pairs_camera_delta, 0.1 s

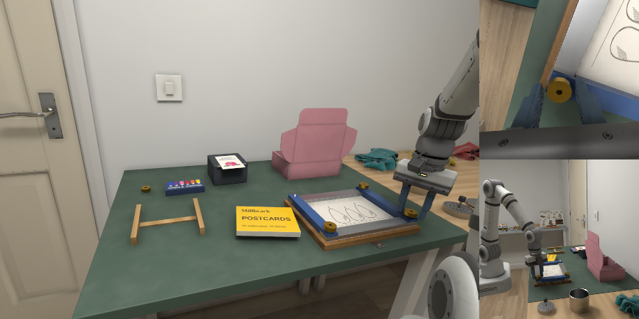R 436 129 614, -3 93 37, -67 -29 68, 36. Camera 376, 4 -93 -35

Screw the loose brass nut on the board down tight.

position x=+0 y=+0 z=+0 rotation rx=+0.9 ry=-26.0 rz=-10.3
